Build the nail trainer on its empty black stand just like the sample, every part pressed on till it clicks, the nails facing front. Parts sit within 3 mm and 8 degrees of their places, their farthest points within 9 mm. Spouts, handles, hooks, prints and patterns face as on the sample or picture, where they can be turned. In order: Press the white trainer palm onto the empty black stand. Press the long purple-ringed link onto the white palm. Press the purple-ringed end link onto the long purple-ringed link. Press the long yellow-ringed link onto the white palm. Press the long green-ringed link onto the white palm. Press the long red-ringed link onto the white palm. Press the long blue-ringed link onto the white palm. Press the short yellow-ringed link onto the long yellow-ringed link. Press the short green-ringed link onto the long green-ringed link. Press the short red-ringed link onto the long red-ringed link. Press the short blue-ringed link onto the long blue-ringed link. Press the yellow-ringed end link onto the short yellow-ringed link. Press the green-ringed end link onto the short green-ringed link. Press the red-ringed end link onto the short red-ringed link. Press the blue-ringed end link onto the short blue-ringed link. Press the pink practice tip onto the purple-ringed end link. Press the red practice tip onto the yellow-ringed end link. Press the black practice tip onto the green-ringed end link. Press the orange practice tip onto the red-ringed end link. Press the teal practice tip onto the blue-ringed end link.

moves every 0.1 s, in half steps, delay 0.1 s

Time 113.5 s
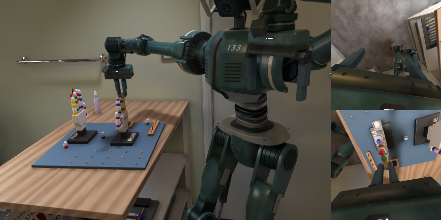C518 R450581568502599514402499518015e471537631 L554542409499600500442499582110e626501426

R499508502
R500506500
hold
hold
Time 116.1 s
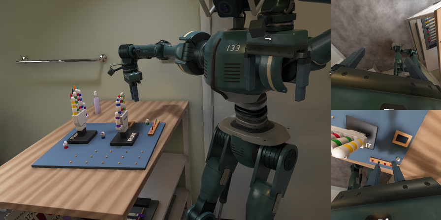C518 R462594587506600502472500596032e497547649 L554542409499600501442499582110e626501427

R531584558501590506500e598516524
R531582555501584506500
R527574549502576507500
R523560539502560504500
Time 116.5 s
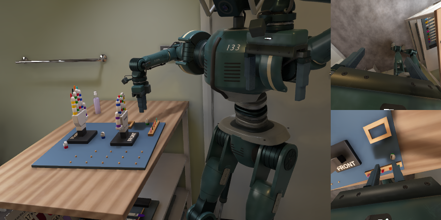C518 R469611599502600499534500594032e517551654 L554542409499600500442499582110e626501426

R513538523502536501500e532510502
R506520512502518501500e516510500
Re503500500
hold
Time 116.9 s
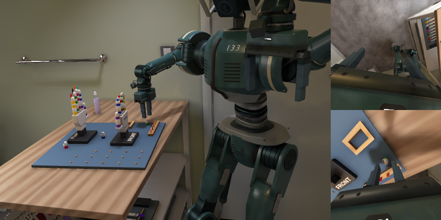C518 R471619604500600500556500583032e525552655 L554542409499600500442499582110e626501427

hold
hold
R498516499500498500500
R498530499
